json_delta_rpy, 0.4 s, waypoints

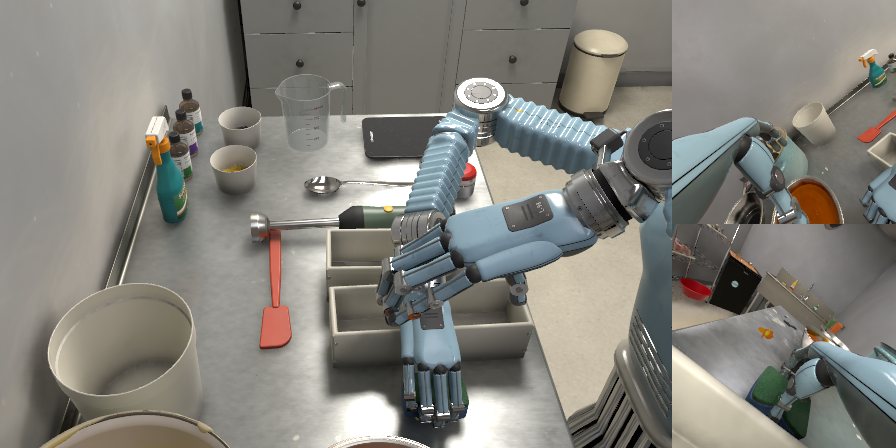R 439 32 37, 0 0 -100, -4 100 0, 47, tips 16 57 128, 25 120 128, 6 120 128, -11 116 123, -28 117 106. L 471 131 372, 0 0 -100, -100 0 0, 108, tips 16 -23 126, 25 -155 127, 6 -155 127, -11 -156 122, -28 -156 103. Camera 604 568 870, -2 -74 -67, -100 3 -1

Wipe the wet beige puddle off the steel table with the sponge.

{"right": {"position": {"x": 5.0, "y": 0.2, "z": -10.2}, "grip": 0.29, "thumb": {"thumb_x": -0.8, "thumb_y": 3.2, "thumb_z": -0.2}, "index": {"index_x": -0.2, "index_y": -1.6, "index_z": -0.1}, "middle": {"middle_x": 0.0, "middle_y": -0.5, "middle_z": -0.2}, "ring": {"ring_x": 0.0, "ring_y": -2.0, "ring_z": -0.2}, "little": {"little_x": 0.1, "little_y": -0.2, "little_z": 0.0}}, "left": {"position": {"x": 0.0, "y": 0.1, "z": 0.0}}}
